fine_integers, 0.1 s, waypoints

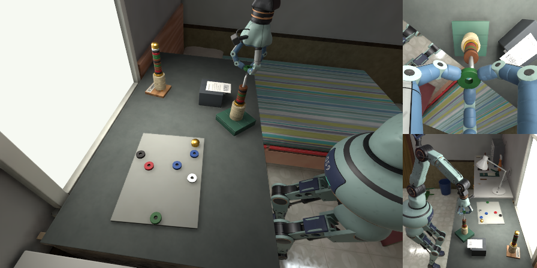R 415 -160 254, 1 1 -100, 34 -94 0, 25, tips 0 -22 132, 18 10 132, -18 10 132. Base. Camera 445 460 573, 12 -66 -74, -97 -24 5
41511,-16045,25376,-30894,-5388,-100,2529,0,-2155,13185,1776,956,13204,-1767,982,13205,0,0,0

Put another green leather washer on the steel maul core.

41314,-16425,25404,-30976,-5418,-149,1072,0,-1448,12819,863,294,12608,-865,306,12608,-61,-73,-1
